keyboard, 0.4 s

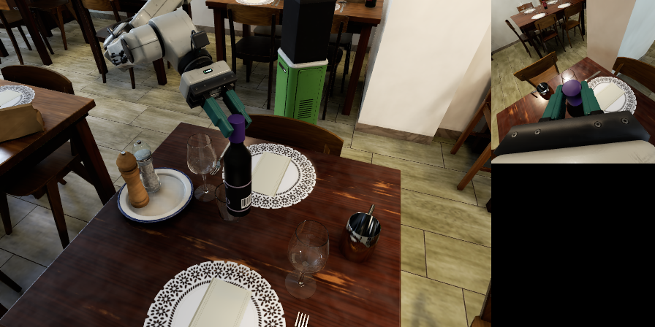R -20 332 475, 54 50 -68, -78 -1 -63, 31. Camera 694, 0 67 74, 100 1 0

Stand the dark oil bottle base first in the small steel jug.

> d92 r6 s6 e3 x31
